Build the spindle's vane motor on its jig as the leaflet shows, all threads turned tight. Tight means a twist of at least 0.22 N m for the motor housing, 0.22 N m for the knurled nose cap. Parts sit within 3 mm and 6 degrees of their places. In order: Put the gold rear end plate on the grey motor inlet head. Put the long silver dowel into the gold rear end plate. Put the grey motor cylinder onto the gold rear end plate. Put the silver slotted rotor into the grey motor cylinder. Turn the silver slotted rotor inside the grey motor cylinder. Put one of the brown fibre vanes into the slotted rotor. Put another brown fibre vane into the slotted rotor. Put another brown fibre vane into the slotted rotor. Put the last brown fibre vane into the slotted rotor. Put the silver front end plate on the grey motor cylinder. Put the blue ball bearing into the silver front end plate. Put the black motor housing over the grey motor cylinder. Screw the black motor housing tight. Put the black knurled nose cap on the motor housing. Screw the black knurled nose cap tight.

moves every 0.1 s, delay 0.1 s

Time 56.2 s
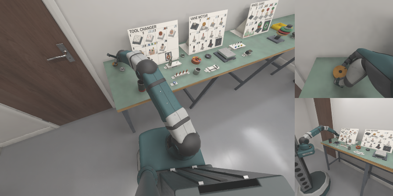C558 R429649440439579509515500599029t515513624i515571625m506545563e501574336

R502504499502506511500
R500503500500501501500
R499502501499497494500
R500501501499497494500
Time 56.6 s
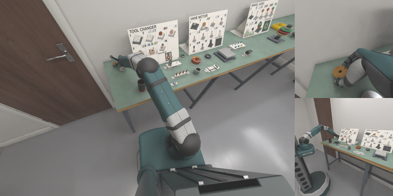C558 R429650440432572515522500598030t516513624i515571625m506545563e501573336

hold
hold
hold
hold
R500492500
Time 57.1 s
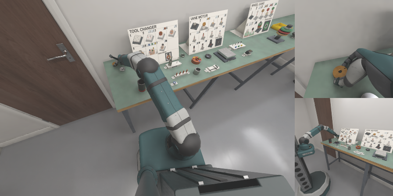C558 R430650440434574513520500598030t516513624i515571625m506545563e501574336

R501480500
R507463497
R515454492500501500500
R525454487500502500500
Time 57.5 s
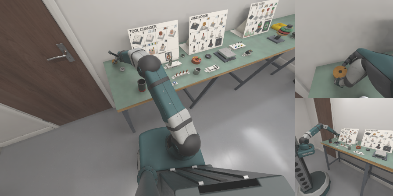C558 R432639439434574514520500598029t515513624i515571625m506545563e503569334

R534461483500503500500
R541468480500504499500
R544474477500504499500
R546479476499504499500
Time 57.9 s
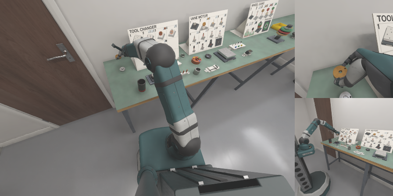C558 R449623430435574518526500597029t515513624i515571625m506545563e514548322

R547483476499505500500
R548487476499506500500
R548490476500506500500
R550493475500506499500
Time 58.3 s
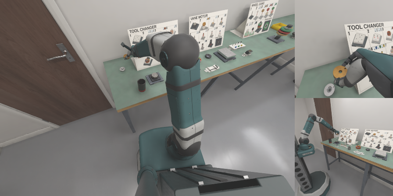C558 R466618422436574522533500595029t515513624i515571625m506545563e521539313

R550495475499506499500
R550498475499507499500
R550501475499507499500
R551504475500508500500
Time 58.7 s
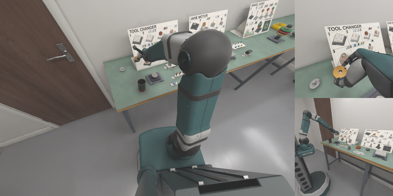C558 R489616410439574528542500591029t514513624i515571625m506545563e532530297

R551507475500508500500
R549513476499508499500
R547520478499508499500
R541530481499508500500
